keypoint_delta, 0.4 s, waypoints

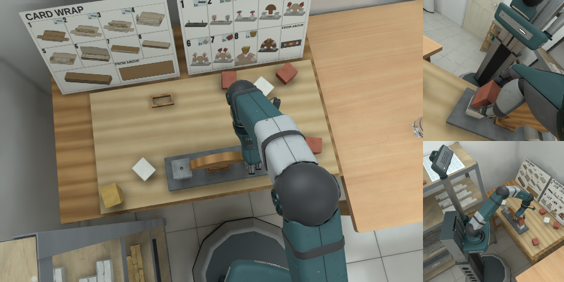R 136 945 167, 18 98 -1, 3 -1 -100, 49, tips 16 12 124, 21 75 125, 4 77 125. Base. Camera 1087, 1 98 22, 100 -1 0

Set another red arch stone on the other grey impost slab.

R500500500500500515501500485t500495500i500512500m500510500 B500500500
